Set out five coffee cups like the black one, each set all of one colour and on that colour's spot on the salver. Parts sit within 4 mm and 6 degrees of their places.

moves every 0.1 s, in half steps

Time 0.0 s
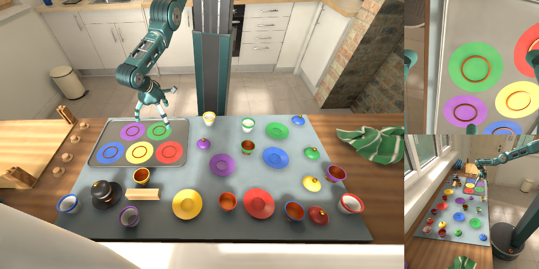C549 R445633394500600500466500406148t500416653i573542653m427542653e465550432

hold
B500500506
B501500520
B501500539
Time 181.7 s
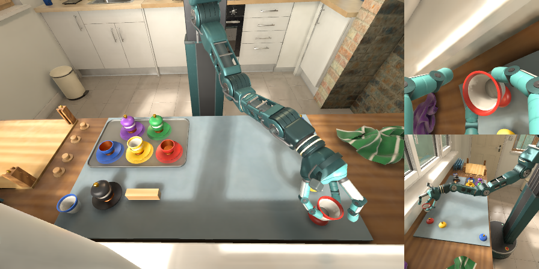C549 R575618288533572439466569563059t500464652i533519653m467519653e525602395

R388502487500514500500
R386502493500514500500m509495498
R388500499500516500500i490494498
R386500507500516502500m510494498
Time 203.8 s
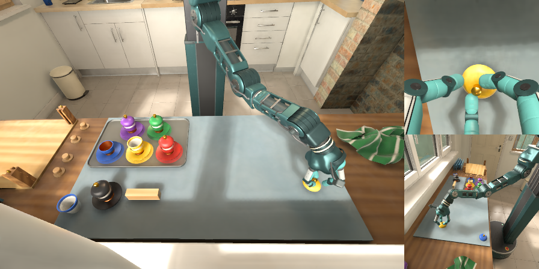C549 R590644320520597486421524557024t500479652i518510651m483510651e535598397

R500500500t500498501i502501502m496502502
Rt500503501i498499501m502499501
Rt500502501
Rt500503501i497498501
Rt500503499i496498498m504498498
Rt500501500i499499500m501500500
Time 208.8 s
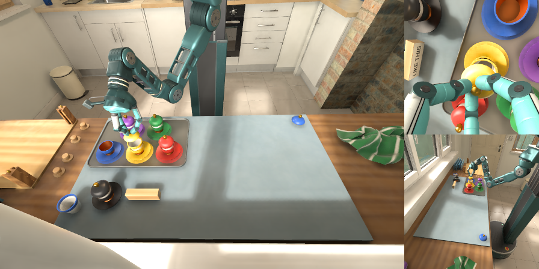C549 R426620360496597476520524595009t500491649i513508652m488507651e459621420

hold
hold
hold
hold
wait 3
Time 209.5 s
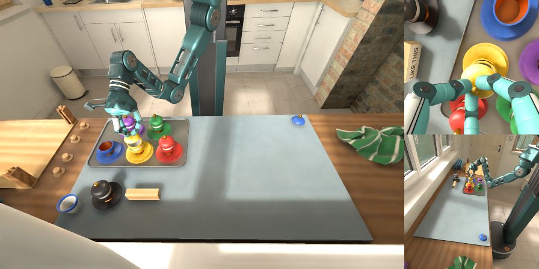C549 R426622360495597476520524595009t500491649i513508652m488507651e460622421

R502508500
R502516502
R502524502
R502524500
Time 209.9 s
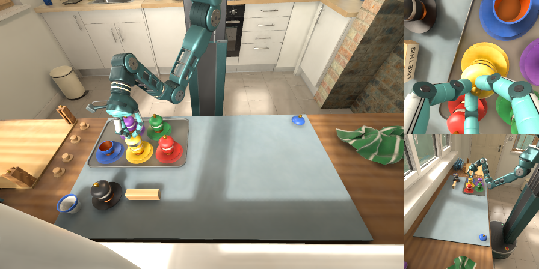C549 R427624360495597476520524595009t500491649i513508652m488507651e461623422

R502522500
R500516500
R500510500
R500506500
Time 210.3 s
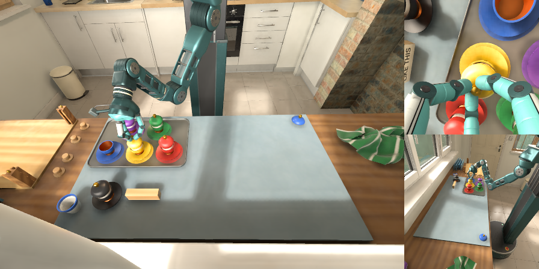C549 R427628360495597476520524595009t500491649i513508652m488507651e462625424

R500504500t500496501i495497497m505497497
Rt500490503i501501500m498501500
Rt500487504i506503501m493504501
Rt500489503i507504501m493504501
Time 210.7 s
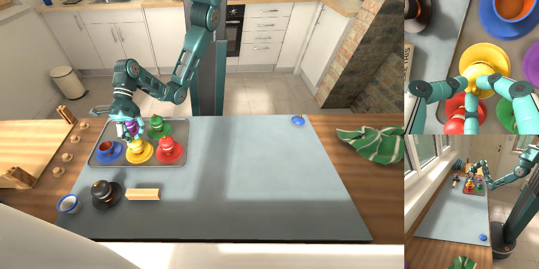C549 R427628360495597476520524595017t500483651i515508652m485508652e463625424

Rt500494501i506504501m494504501
Ri503502500m497502500
Rm499500500
hold
hold
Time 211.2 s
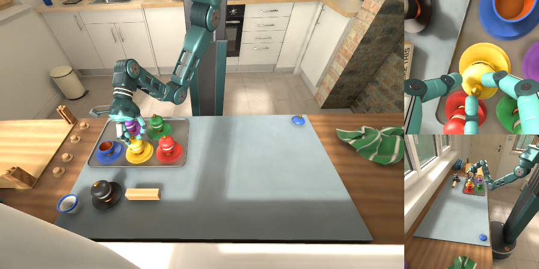C549 R427629360495597476520524595030t500477652i520512652m480512652e463626424

R500478500
R504456500
R520446495500498500500
R542450491500494500500
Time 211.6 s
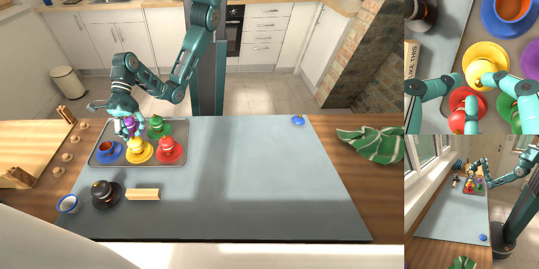C549 R427623360495597476520524595029t500477652i520512652m480511652e461622421

R572460484500488500500
R594470481498482500500
R603482479498480500500
R598490481498482500500
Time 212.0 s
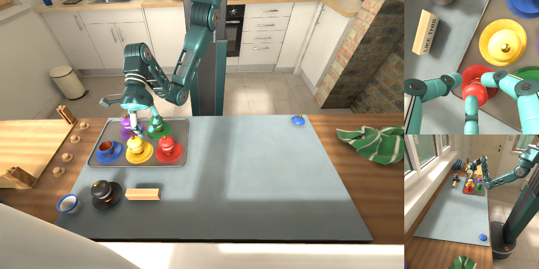C549 R443615357497597475511525596029t500477652i520512652m480511652e466621415

R578500484500486500500
R554508489500490498500
R528508493500494498500
hold
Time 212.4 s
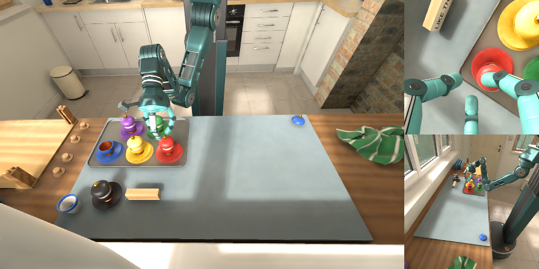C549 R457616354499597474502526597029t500477652i520512652m480511652e473623414

hold
hold
hold
hold
B500500504
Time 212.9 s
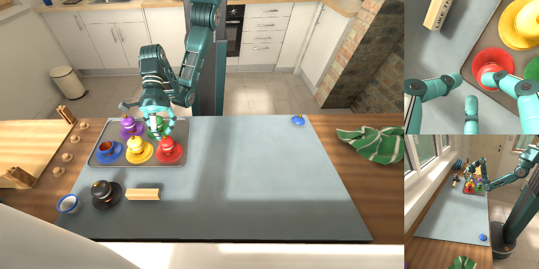C549 R458616354500597474501526597029t500477652i520512652m480511652e473623414

B499500512
B499500523
B498500532
B498500541
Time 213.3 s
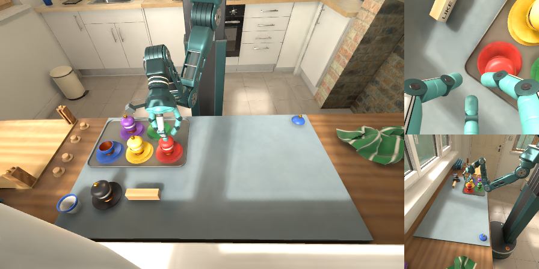C549 R463616353501597474497526597029t500477652i520512652m480511652e477623413

R504500500 B497500549
B497500556
B497500563
B497500570
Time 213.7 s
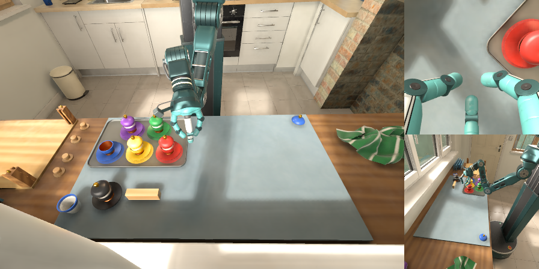C549 R486616350505597475481526595029t500477652i520512652m480511652e488623411

B496500575
B495500579
R502498501 B495500582
B496500585
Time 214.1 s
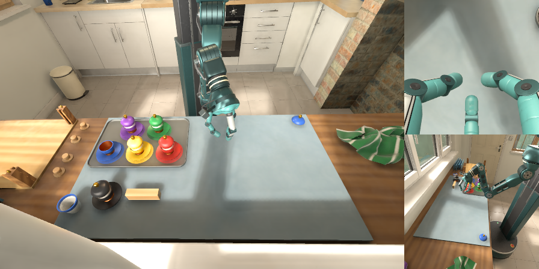C549 R517616352511597477461526588029t500477652i520512652m480511652e505623412

B496500587
B495500587
B495500587
B495500584
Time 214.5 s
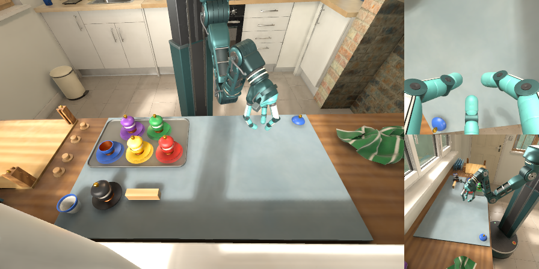C549 R550616362516597480440526576029t500477652i520512652m480511652e523623417

B496500582
B496500578
B496500574
B496500568
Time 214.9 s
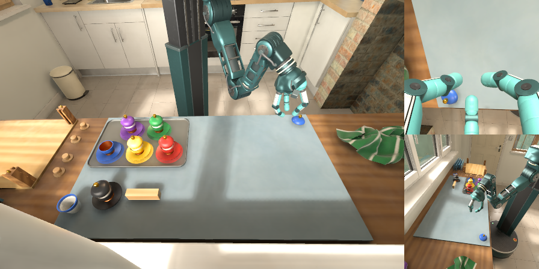C549 R576616378520597484425526560029t500477652i520512652m480511652e538623426

R497500500 B496500562
B497500554
B498500546
B498500538
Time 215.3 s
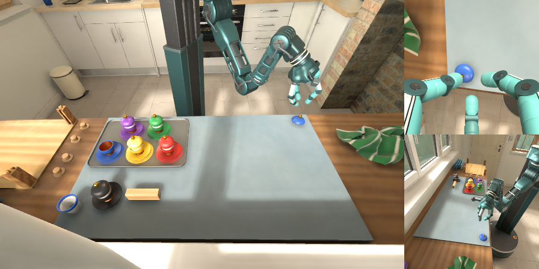C549 R591616391522597487417526549029t500477652i520512652m480511652e547623434

B498500529
R499500498 B499500520
B500500510
R498500496 B497500499
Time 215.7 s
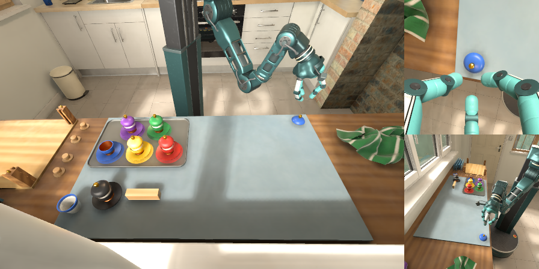C549 R598616399523597489413526542029t500477652i520512652m480511652e550623438

R499500498 B489500487
B478500474
R492496502 B466501462
B456502451
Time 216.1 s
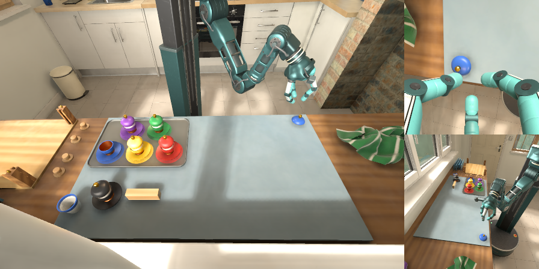C549 R585616396522597488416525547029t500477652i520512652m480511652e540623438

B447503441
B441503434
R498498501 B435504428
B432505423
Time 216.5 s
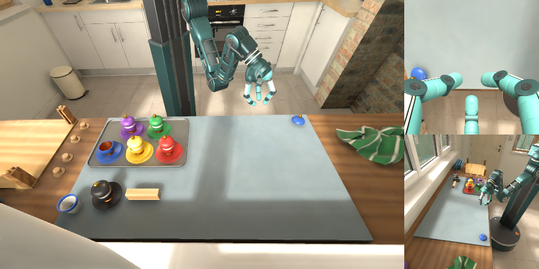C549 R545616393520597484426526562029t500477652i520512652m480511652e508623443

B429505420
B429505422
R501500501 B431505424
B435505426
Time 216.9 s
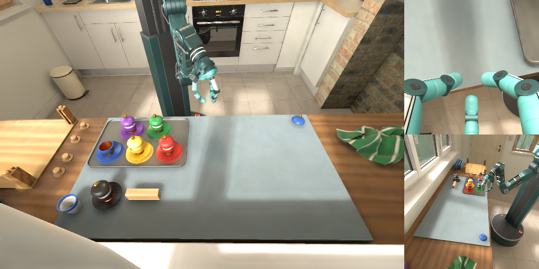C549 R496616401516597479442526577029t500477652i520512652m480511652e472623457

B441504434
B448503443
B457503453
R505502498 B467502463
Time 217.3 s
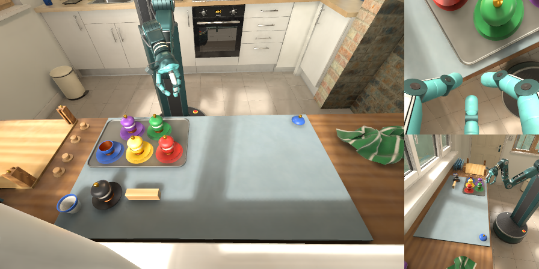C549 R463616412512597477455526585029t500477652i520512652m480511652e446623473

B478501476
R506502496 B489501490
R506502496 B501501493
R506502496 B514501487
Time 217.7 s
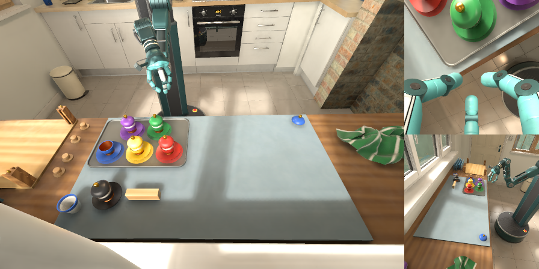C549 R453615418511597476460526588029t500477652i520512652m480511652e441623478

B527500473
R501504494 B539499459
R496504494 B550498449
B558497444
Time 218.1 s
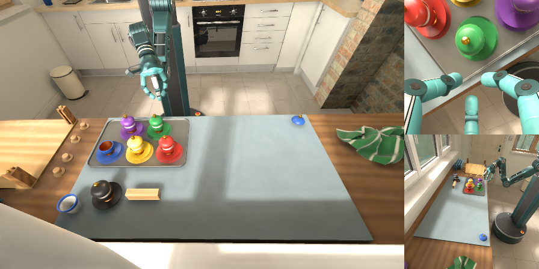C549 R446616404509597475468526591029t500477652i520512652m480511652e440623464

B564497439
B567496437
B568496436
B566496438
